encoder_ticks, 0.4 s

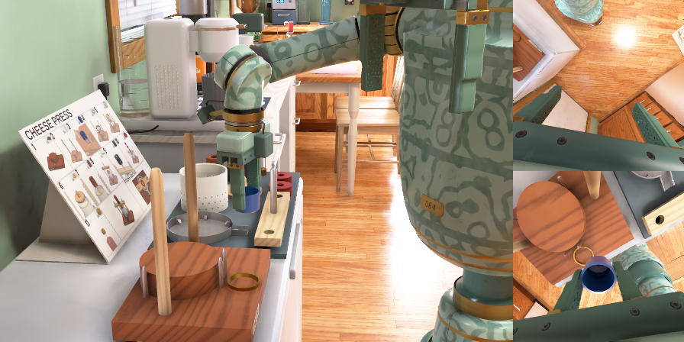R joints 76 33 -75 106 -146 122 77, 435 -129 1008, -1 0 -100, -75 -66 1, 46. L joints 140 52 -115 92 161 -126 86, 450 325 1269, 0 0 -100, -9 100 0, 110. Torso joints 387. Base. Camera 809 796 1375, -37 -88 -31, -92 39 -1
2908,2423,1191,3259,387,3439,2926,46,3640,2640,740,3097,3882,615,3031,110,387,0,0,2048

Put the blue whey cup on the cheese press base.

2854,2333,1124,3118,378,3291,2925,36,3640,2641,740,3097,3883,615,3031,110,387,0,0,2048
